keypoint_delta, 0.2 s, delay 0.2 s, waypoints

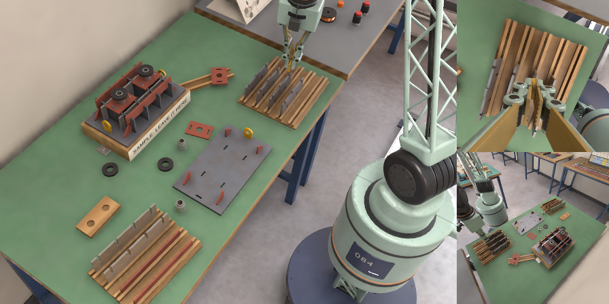R 238 1050 1168, 1 100 2, 93 0 -36, 4. Base. Camera 2001, 3 80 60, 100 -3 0

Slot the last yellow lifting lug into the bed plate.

R422500372499500487493500505 B500500500
